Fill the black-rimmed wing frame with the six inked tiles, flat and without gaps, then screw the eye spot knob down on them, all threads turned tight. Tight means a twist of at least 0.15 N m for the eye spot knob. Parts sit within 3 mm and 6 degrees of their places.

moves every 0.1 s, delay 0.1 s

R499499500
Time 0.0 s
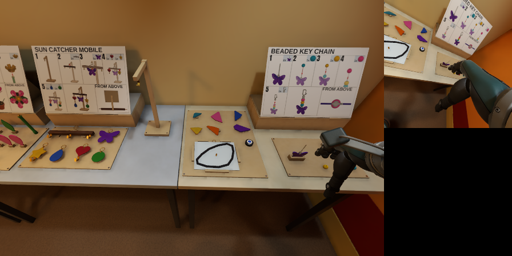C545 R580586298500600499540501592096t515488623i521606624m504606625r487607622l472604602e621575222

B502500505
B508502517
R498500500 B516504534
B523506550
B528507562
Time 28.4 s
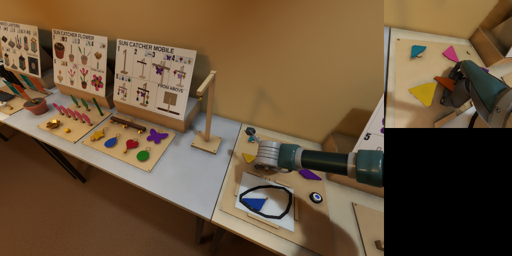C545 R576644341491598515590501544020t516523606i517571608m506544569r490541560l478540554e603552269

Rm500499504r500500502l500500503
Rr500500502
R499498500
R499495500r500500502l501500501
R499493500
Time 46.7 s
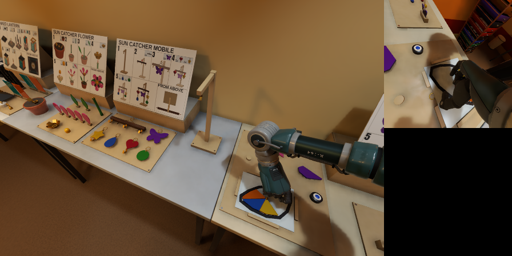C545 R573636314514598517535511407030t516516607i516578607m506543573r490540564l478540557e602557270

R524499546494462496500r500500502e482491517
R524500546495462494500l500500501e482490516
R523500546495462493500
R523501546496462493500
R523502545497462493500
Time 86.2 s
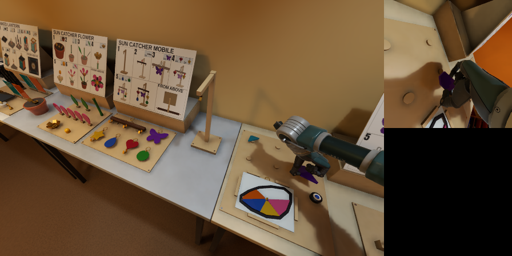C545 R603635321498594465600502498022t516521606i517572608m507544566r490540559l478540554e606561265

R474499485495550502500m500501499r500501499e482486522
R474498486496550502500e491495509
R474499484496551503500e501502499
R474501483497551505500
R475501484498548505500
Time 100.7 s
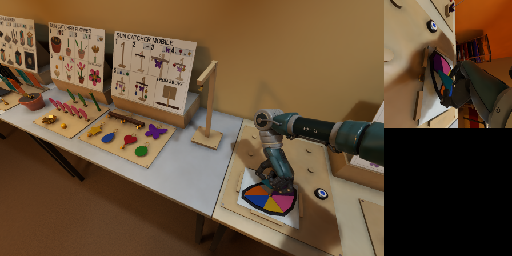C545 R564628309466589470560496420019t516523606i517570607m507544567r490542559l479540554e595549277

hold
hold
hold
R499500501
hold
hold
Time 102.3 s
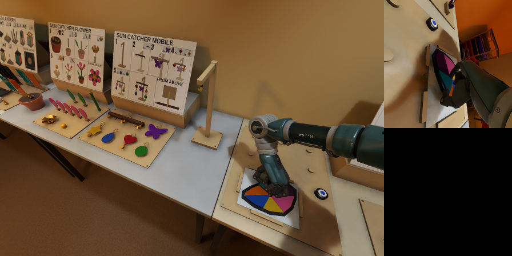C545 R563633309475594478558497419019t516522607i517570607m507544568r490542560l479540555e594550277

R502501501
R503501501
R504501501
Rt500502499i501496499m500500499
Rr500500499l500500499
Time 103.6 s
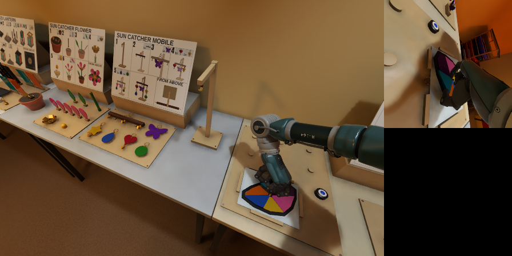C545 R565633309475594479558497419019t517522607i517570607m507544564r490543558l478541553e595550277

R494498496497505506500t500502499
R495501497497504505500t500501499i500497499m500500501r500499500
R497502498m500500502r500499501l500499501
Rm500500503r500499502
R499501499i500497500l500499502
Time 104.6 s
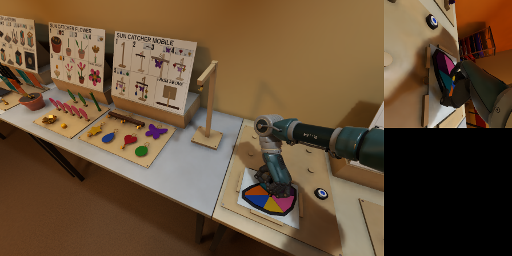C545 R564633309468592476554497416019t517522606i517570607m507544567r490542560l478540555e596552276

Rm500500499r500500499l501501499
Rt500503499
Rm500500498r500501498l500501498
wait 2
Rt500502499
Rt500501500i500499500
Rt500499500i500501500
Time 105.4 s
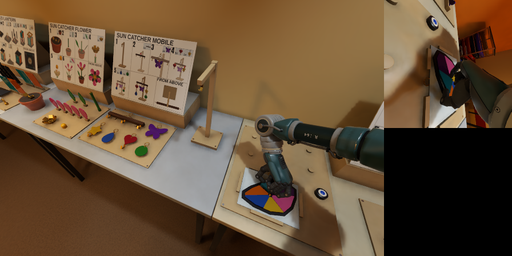C545 R565633309468592476554497416019t517523606i517570607m507544565r490542558l478541553e596552276

Rt500498500
Rt500498499i500502500
Rt500497500i500503501
Rt499497500i500504501
Ri499504501
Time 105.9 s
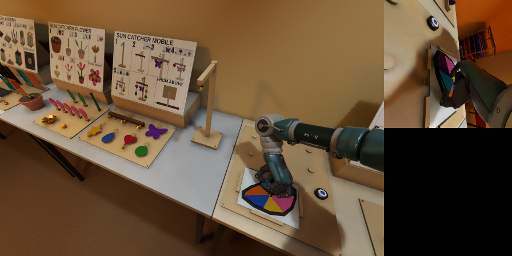C545 R565633309468592476554497416022t517520606i517571606m507544565r490542558l478541553e596552276

Ri499504501
Ri499504501
hold
R499497499
R500493499501499499500i500502501
R506487499502493498500m500500502r500499502l500500501
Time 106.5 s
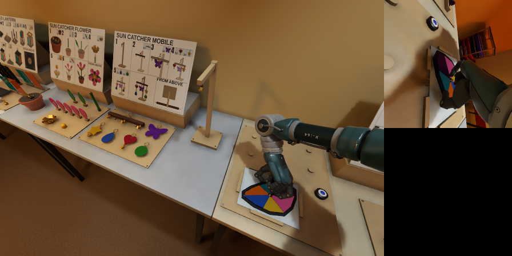C545 R565633309468592476554497416027t516518607i516576607m507544565r490542558l478541553e596552276

R513485498503485497500i500499500m500499505r500498503l501499504
R524489497505474495500m500500506r500499503l500499503
R534496496508465494500t500501500m500500506l500500503e509479487
R542499494511458494500r500500502l500500502
R546499493512454495500m500500503
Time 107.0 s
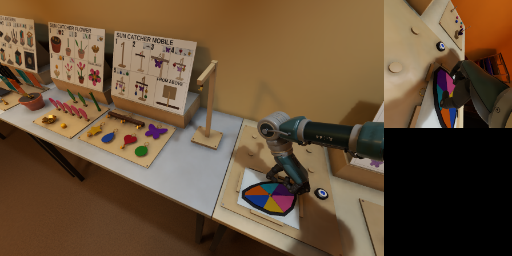C545 R578628307486596476584499446026t516518607i516576608m507544572r490541561l478540556e599543272

R547500492513452497500r500500502l500500502e535490450
R546501493513453499500r500500502e545511431
R543503493512458501500r500500502l500500501e544527421
R537503494511464502500r500500502e533528422
R527502495508473501500r500499502l501499501e520522437
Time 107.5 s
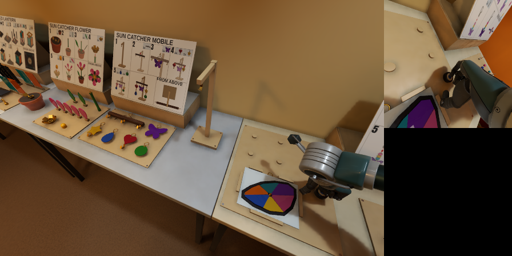C545 R603629305500600493597502525025t516519606i516575608m507544574r490541564l478540559e617543243

R517501497505483501500
R508501499503492501500
hold
hold
hold
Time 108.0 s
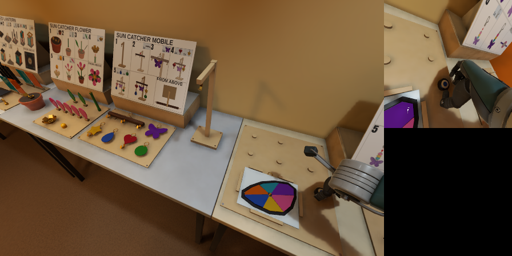C545 R609630304499600499589501545025t516519607i516575608m507544574r490540566l479539560e623549225

hold
R499501499
R500503500
R500506500
R499508500
R499508499
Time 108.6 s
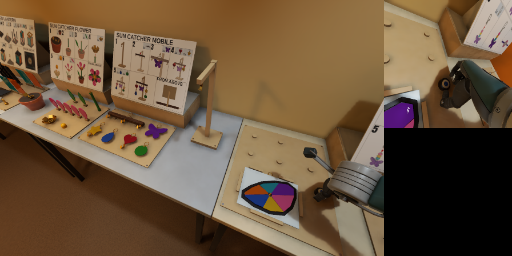C545 R609632304499600499589502545025t516519607i516575608m507544574r490540566l479539560e623550225

R499507500
R499506500
R498505500
hold
R499500499
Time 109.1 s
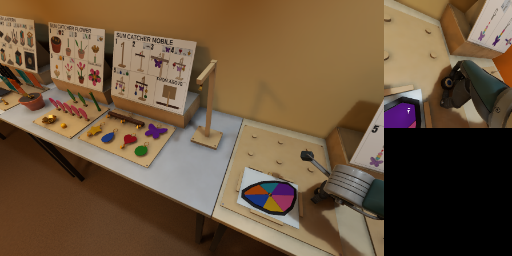C545 R609635304499600499589502545025t516519607i516575608m507544574r490540566l479539560e623551226

hold
hold
Rt501502500i500497500
Rt501504500i501495500
Rt501504500
Ri501495500
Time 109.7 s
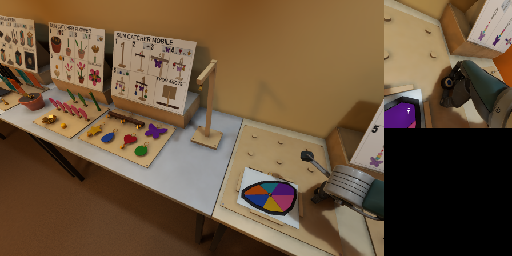C545 R609635304499600499589501545021t517521607i517572608m507544574r490540566l479539560e623551226

Ri500495500
Rt500499499i500498499
Rt500503499i501496498m500500497r500500498l500500498
Rt500508498i501493497r500500497
Rt500508498m500500497l501500497
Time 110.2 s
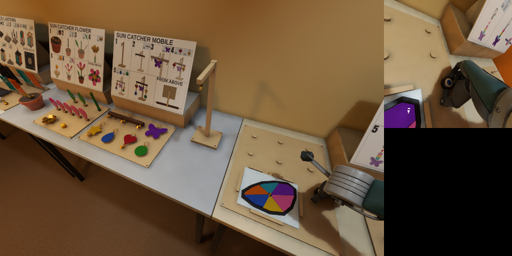C545 R609635304499600499589501545019t517522606i517569607m507544573r490540565l479539559e623551226

Rt501510497i501491497m500500497r500500497
Rm500500497r500500497l501501498
Ri502490497m500500497r500500497l500500498
Rm500500497r500500497l500500498
Rm500500497r500500497l500500498
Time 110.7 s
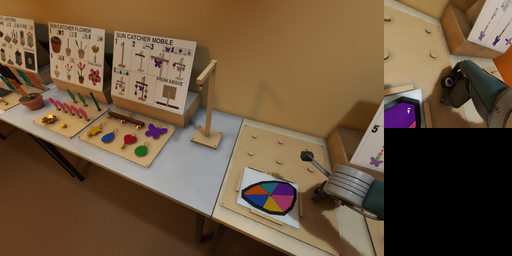C545 R609635304499600499589501545017t517524606i517569608m507544568r490540561l479540555e623551226

hold
R499496500t500508498m500500497r500501498l500501498
R498492500500499500500
R492485499500493500500
R484482499500485500500m500501499r499501499l500501499
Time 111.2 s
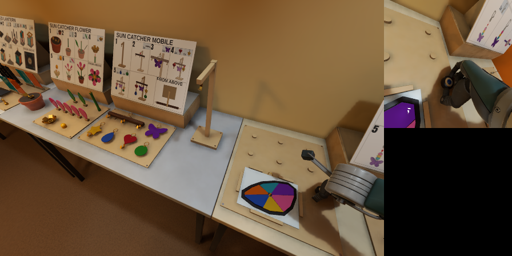C545 R609633304499600499588501547017t517524606i518569608m507544564r491540558l479541552e623551225

R472486499500475500500
R462494499500466500500
R456498500499459500500r500501499e502507485
R453499500499456501500e501504489
R451501499499454501500
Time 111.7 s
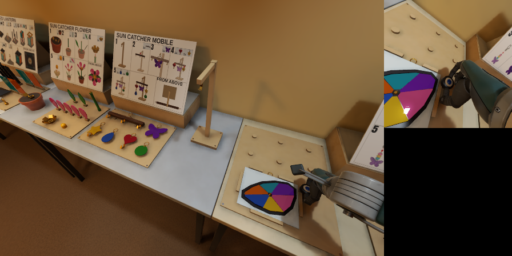C545 R591629304499600497549503587017t517524606i518569608m507545563r490542557l478542552e623550219

R452501499500454501500e500502499
R456503499500459501500e499504506
R463504499500465501500e498499512
R472504500500475501500
R482502500500484500500
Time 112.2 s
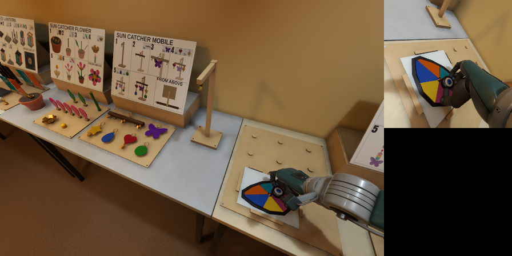C545 R570630304501600496478504598017t517524606i518569608m507545563r490542556l478542551e623550221

R490501499500492500500
hold
hold
hold
hold
R500500500502500502500
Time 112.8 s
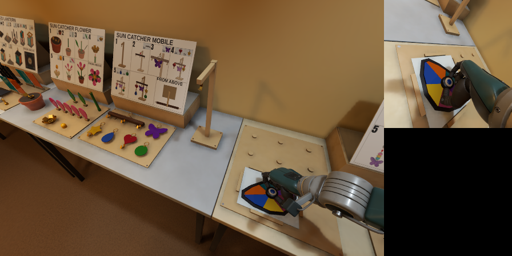C545 R566631304501600496468504595017t517524606i518569608m507545563r490542556l478542551e623549224

R500500500504500503500
R500501500504501502500
R499502500
R498503500
R498504500
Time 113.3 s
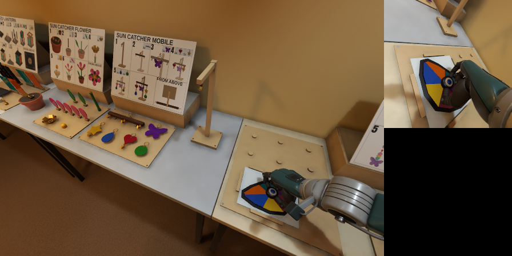C545 R567631304498600501469499595017t517524606i518569608m507545563r490542556l478542551e623551222

R499505499
R499504499
R500503499
hold
hold
hold
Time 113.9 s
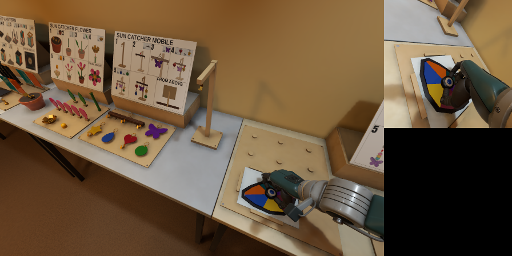C545 R567633304498600501469498595017t517524606i518569608m507545563r490542556l478542551e623552222

hold
R499502498499515499500
R498501498499532499500
R498501498499545499500
R498501498500552500500e493517536
R498501499500556500500
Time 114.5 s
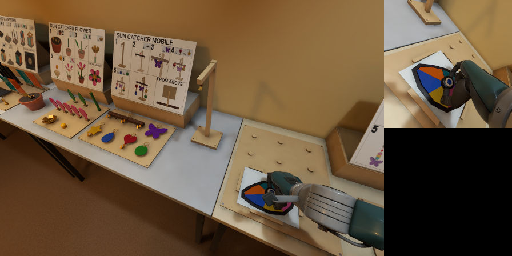C545 R566633304499600501517500599017t517524606i518569607m507545563r490542556l478542551e623558226

R497501499500558499500
R497501499500560499500e477520560
R497502499499560499500e471506561
R497502500499560499500e468486559
R497501500499560499500e468469552
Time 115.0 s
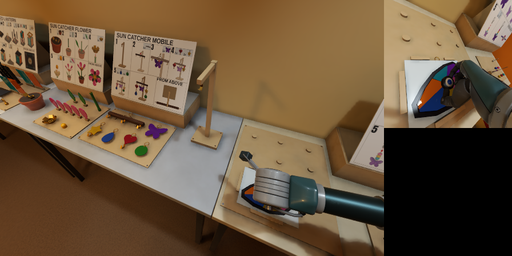C545 R566633303500600501594499533017t516524606i518569607m507545563r490542556l478542551e613565254

R497501500499560499500t503508498i501490496r500501499l500500499
R498501501499560500500
R498501501499560500500
R499501502499560500500
R500501502500560500500e494471510
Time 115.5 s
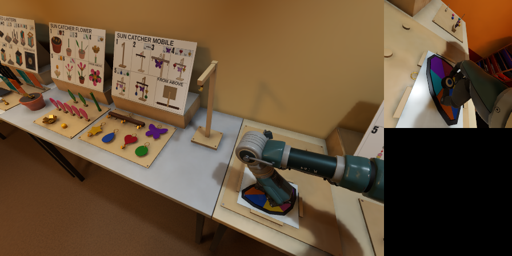C545 R565633303502600499573498432018t517524606i517568607m507545563r490543555l478542551e603564269

R500501502500560500500
R501499502500561499500
R501500502500560501500
R502500501500560500500e521505473
R502500501500560500500
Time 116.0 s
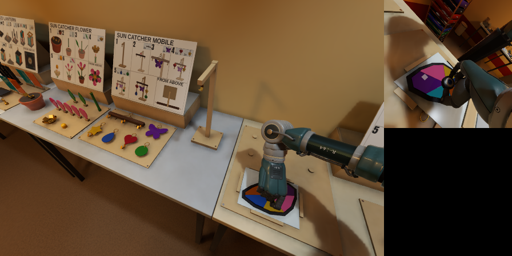C545 R565634304501600498474498403017t517524606i517568607m507545563r490543555l478542550e605559267

R502500500500560500500
R503500500501560500500
R503500499500560500500
R503500498500560500500e521497449
R503500498501559500500
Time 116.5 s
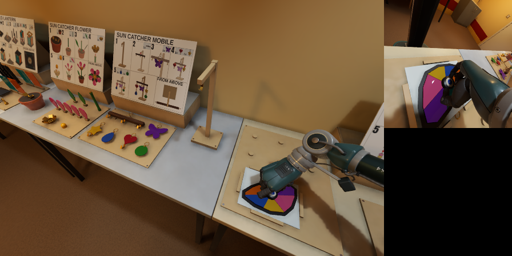C545 R565633304499600497403499478017t517524607i517569607m507545563r490543555l478542550e617560246

R502500497501558500500
R502500497501551500500
R501500497500543500500
R500500498500530500500e502488485
R499500498501514500500
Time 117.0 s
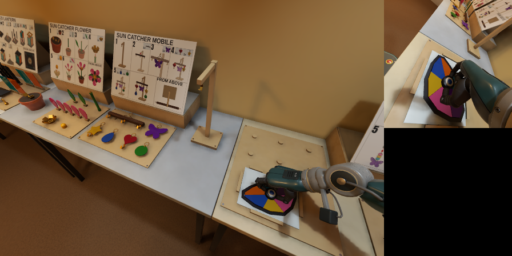C545 R566633305498600499422499563017t518525607i517569607m507545563r490543555l478542550e623556226

hold
hold
R499499498499501500500t500505498i501492498
R499499498499502500500t500502499i500497499
R499499498500502500500t500499500i500501500
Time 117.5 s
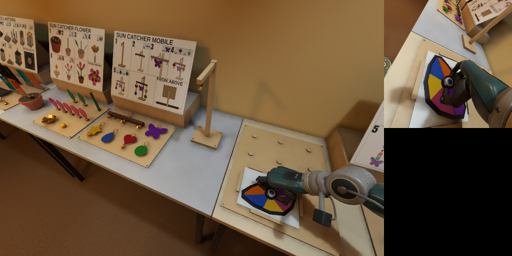C545 R566633304498600500427499569017t518525607i517569607m507545563r490543555l478542550e623554224

R499499498500500499500t500499500
R499496498499486498500t500498500i500502500
R498493499499469497500t500497500i500502500
R498494500499454498500t500496500i500502499
R497497500499445500500
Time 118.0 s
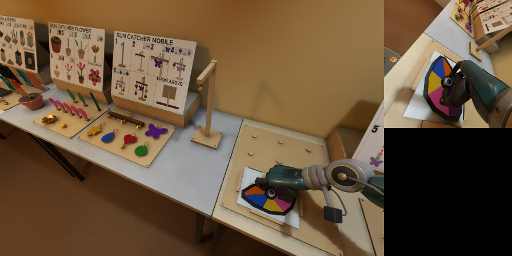C545 R566631304501600499411502545022t518522607i517573608m507545563r490543555l478542550e623554227

R497499500500441501500
R497499500500441501500e484514546
R497499500500441500500t499500500m500499505r500499504l500499503
R498500499500440499500m500500506
R498500499500440499500i500500501m500500506r500498507l501498506e476494544
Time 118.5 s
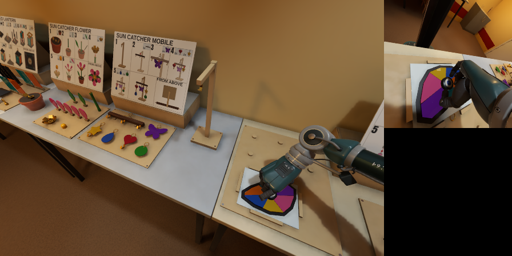C545 R565631304501600500417500444024t517520607i517574607m507544566r490542557l478541552e616560249

R499500499500440499500m500500506r500499503l501499503
R499500499500440499500m500499505e477490534
R499500499500441499500r500500502l500500502
R499500499500441499500e481485523
R500500499501440499500e483475518
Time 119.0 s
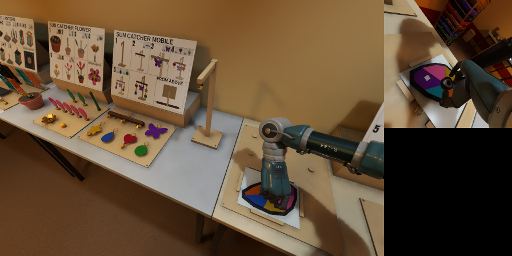C545 R565631303499600500511500401024t517519607i517574608m507543574r490541563l478539557e605556267

R500500499501440499500r500500502l500500502e487471512
R501500499501441499500r500500502
R501499500501441499500
R500500499500441499500r500500501l501500501
R500499499500441500500
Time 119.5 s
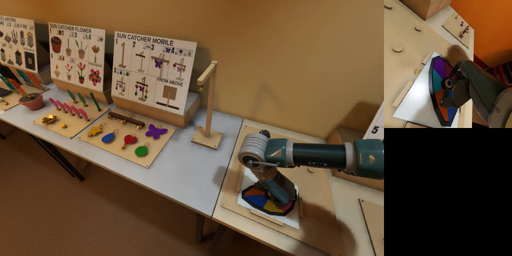C545 R566632303499600500594501465024t517519607i517574608m507543574r490541565l478539559e600546272

R500499500500441500500
R500500500500441500500e523494468
R499500500500442500500e532506455
R500501499501450500500e535516448
R500501499501460500500e528519452
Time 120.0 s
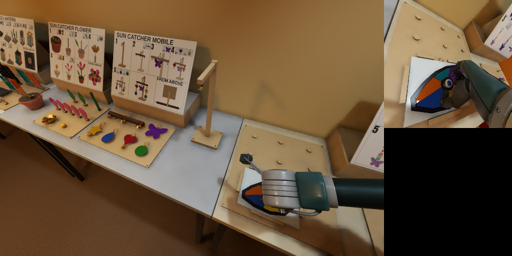C545 R566631303499600498576502565024t517519607i517574608m507543574r490541566l479539560e610541258

R500501500501477500500
hold
R499500501500499501500
hold
hold
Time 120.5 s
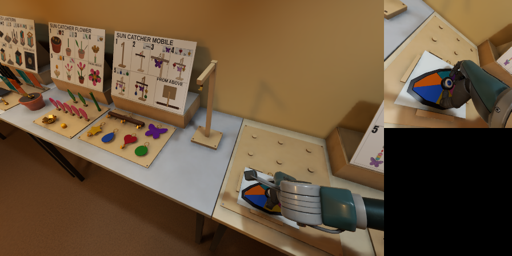C545 R566632303499600499554502584024t517519607i517574608m507543574r490541566l479539560e617546245

hold
hold
R499500499500499499500t500506500i500495500
R499500499500498499500
R499500500500498500500i500495500e502506495
R499500500500498500500t500499499i500499499e504507493
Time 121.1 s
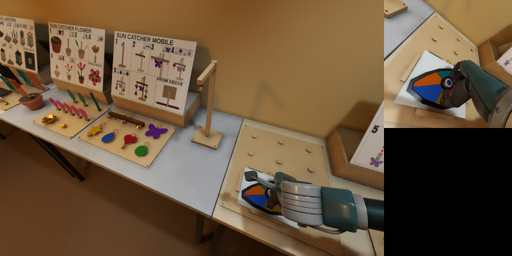C545 R566632303500600499553501585019t517523607i517571608m507543574r490541566l479539560e617546245

R499501500500498500500t500502498i501496498m500500499r500500499l500500499e504508493
R499501500500500500500t500506498i501493497m500500497r500500497l500500497e502508496
R499501499500514500500t500509498i501491497
R498500499500531500500m500500497r500500497
R497501499500546500500t501510497i501491497m500500497r500500497l501501498
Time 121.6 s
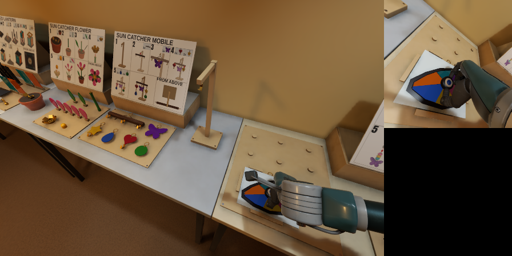C545 R566632303499600499557502582018t516523606i517569607m507543571r490541563l479539557e618550245

R497500499500555500500m500500497l501501498e475511545
R497500499500559499500m500500497r500500497l501501498e474505543
R497500500499560499500t502509498m500500497r500500497l500500498e470489540
R498500500499560499500e473481533
R498500501500560499500m500500497r499501497l500500498e480487522
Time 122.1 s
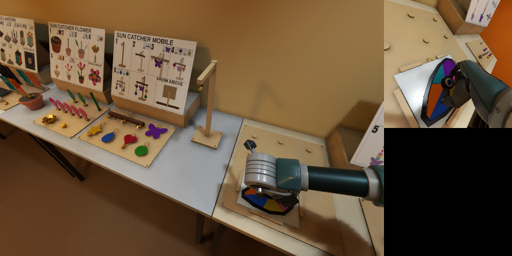C545 R566633303498600500600502499017t516524606i517569607m507543567r491541560l479540554e606553266

R499500501500560500500
R499500501500560500500
R500500501499560500500m500501499r500501499l500501499e503512498
R500500501499560500500
R500500501500561500500
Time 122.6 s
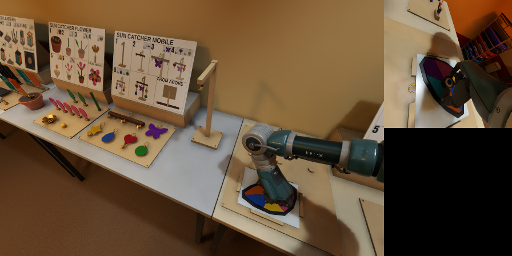C545 R565633303500600501546501411017t516524606i517569607m507544564r490541557l479541552e601554271

R501500501500561500500m500501499r500501499l500501499
R501500500500560500500
R501500500500560500500
R501500500501561500500
R502500499501561500500
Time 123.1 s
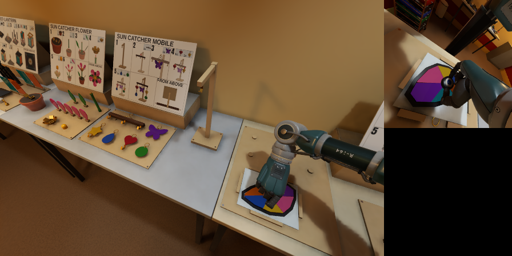C545 R565634304502600499442501418018t516524606i517569607m507545563r490543556l478542551e610559259

R502500499501560500500
R502500499501560500500
R502500499501559500500
R502500498501556501500
R501499498501549501500
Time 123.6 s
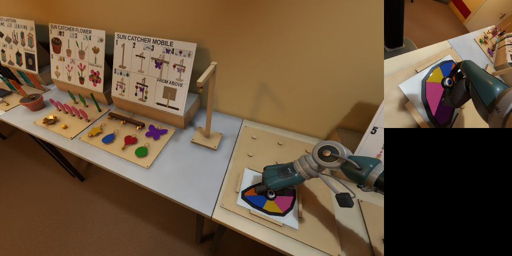C545 R566634304502600498401503513018t516525606i517569608m507545562r490543556l478542551e621559236

R500499499501542500500
R499499499501528500500e502490485
R499499499502512501500
hold
hold
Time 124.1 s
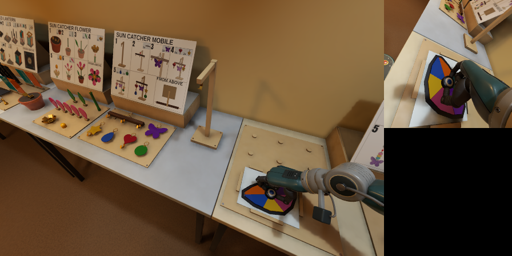C545 R566632304501600498426502568017t516525606i517570608m507545562r490543556l478542551e623553225

R499499499500501500500t502507498
R499499499500502499500t501503499i501496499
R499499499500503499500t499500500i500500501
R499499499500500500500t499499500i500501500
R499498499500486500500t500498500i500501500
